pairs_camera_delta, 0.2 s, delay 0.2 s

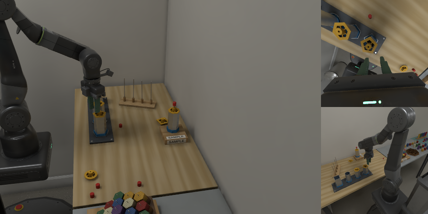R -288 5 1361, -4 86 51, 72 37 -58, 32. Base. Camera 1672, 4 -86 -50

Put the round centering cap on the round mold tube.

position x=+7 y=+55 z=-82 rotation rx=-0.4 ry=+0.0 rz=-0.1
